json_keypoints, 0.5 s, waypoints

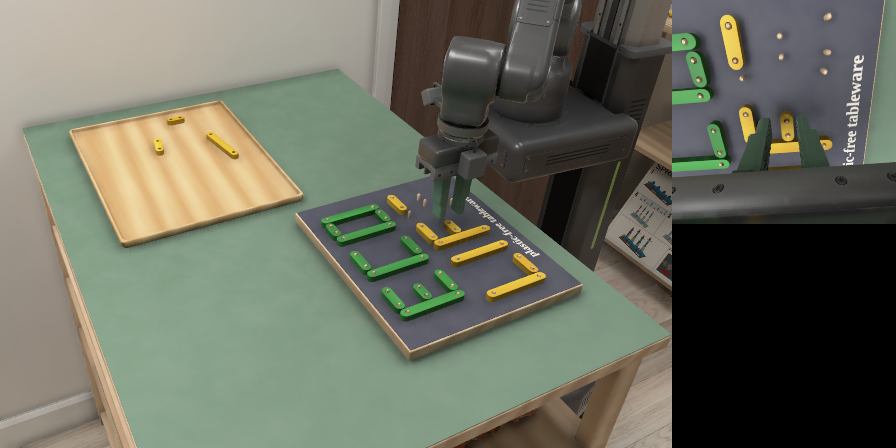R 422 304 57, 0 -1 -100, -100 -10 0, 24. Base. Camera 932 1029 654, -33 -74 -59, -92 39 3
{"arm": {"points": [421.4, 304.4, 177.4, 443.9, 305.9, 57.5, 400.0, 301.6, 57.3]}, "base": [0.0, 0.0, 0.000]}

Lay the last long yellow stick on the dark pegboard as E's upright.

{"arm": {"points": [526.7, 145.7, 186.9, 548.8, 149.1, 67.0, 505.2, 141.7, 66.9]}, "base": [-0.1, 0.0, 0.000]}
